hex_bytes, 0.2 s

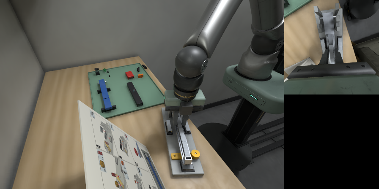R 117 400 352, 0 100 1, 100 0 0, 20. Camera 469, -2 62 78, 100 2 0

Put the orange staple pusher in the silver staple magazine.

800800800800800800C17
